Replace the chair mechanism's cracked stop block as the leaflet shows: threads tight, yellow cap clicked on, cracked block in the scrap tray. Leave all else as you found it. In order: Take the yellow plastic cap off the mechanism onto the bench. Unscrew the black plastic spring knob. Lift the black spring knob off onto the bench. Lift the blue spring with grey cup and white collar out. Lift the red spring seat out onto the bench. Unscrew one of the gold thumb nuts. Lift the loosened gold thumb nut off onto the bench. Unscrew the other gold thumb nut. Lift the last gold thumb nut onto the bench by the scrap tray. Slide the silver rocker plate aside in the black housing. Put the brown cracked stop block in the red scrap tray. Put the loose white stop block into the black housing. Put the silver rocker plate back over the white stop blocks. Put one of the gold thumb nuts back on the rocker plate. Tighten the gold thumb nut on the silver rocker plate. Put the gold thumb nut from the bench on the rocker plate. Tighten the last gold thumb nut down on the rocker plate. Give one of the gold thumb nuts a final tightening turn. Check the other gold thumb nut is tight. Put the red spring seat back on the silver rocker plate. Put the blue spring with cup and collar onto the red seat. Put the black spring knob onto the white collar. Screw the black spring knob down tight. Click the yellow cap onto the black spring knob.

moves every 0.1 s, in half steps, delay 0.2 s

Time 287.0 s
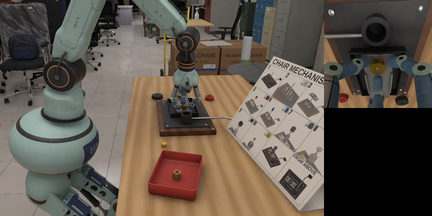C523 R521599489499599516412491548032t500476647i522512646m479512647e453484486

R499500501489506500500t500505500i496498500m505497500
R500500500496516501500t500500499i495497500m501500500
R500502500499554507500t500500499i495497499m500500499
R500502500499592510500t500505498i496498498m505496497
R500500500499612510500t500511497i491496495m512491494
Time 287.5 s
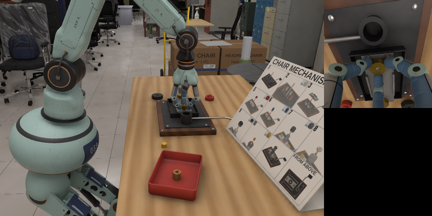C523 R521599489500600509416495554024t500480647i518510647m483510648e452483488

R500500500499614510500t500515495i485493492m518488491
R499500501500616511500t500515494i483492491m518487490
R499500501500616511500
R497500500500616511500
R499500501500614511500m517489490
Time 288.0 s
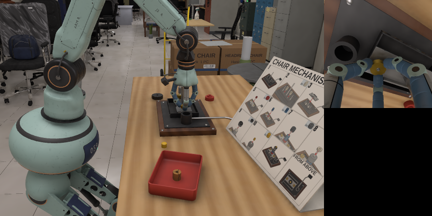C523 R521600489500600508510492599021t500481647i516509647m484509647e453483488

R499500501500616511500
R499498501500616511500
R497498503500616511500
R497500503500618511500
R499500501500614511500
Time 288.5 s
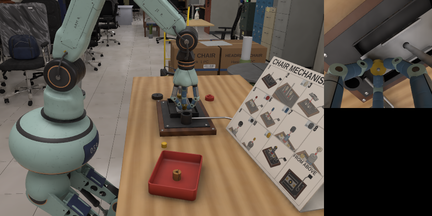C523 R521600489500600508592497538021t500481647i517509647m485509646e452483488

R500498503502616513500
R500498503502616513500i482491490m516489491
R500498503500616511500
R500498503499616510500
R500498503500616508500
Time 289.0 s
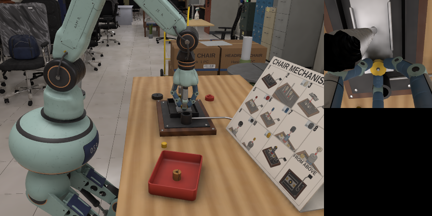C523 R521600489499600508577506437021t500481647i517509647m485509646e453484488

R500498503502616510500
R500498503502616510500
R501498501500614511500
R501498501500614511500
R501498501500616511500
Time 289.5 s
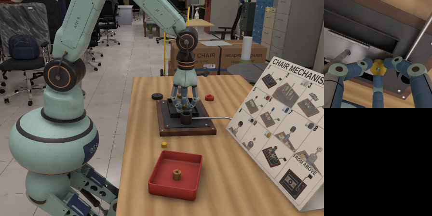C523 R521600489500600508480508402021t500481647i516509646m485509646e453484488

R500498500500616511500
R500498500499616510500
R500498500499608510500
R499498501500566506500t500515493i484492492
R500498500501524501500
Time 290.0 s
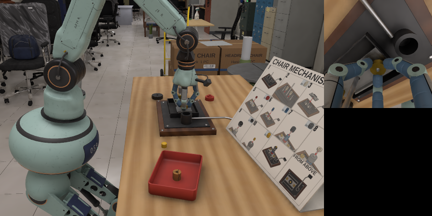C523 R521600489499600508404502471021t500481647i516509646m484509647e453484488

R500498500500504500500t500513494i486493493m515491493
Rt500511495i488495494m512492494
hold
hold
hold
hold
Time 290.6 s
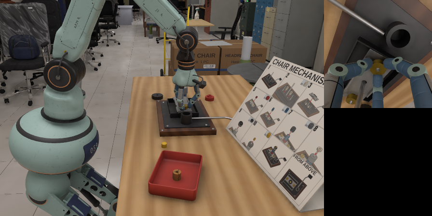C523 R521600489500600509400501490021t500481647i516509646m484509647e453484488

R497498500
hold
Ri488494494m514492493
Rt500513494i486493493m515491492
Rt500515493i485492492m517490491
R500496500503500500500t500507497i492496497m509495496
R500496500503498500500t500499500i499500500m499500500
R499494499506470497500t500498500i502501500m498501500
R499494499510426490500t500496500i503502500m496502500
R501494499511396486500t500493499i506504499m493504499
R500496500508386483500t500494499i507504499m495504499
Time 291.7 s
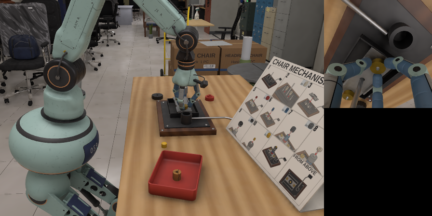C523 R520599489499599512403503474026t500479648i518511647m482509648e452483487

R500498500504384482500t500497499i505502500
R499500499503384480500i501500501m500501500
R500500500503386480500t500501500
R500500500501386482500
R500500500501386482500
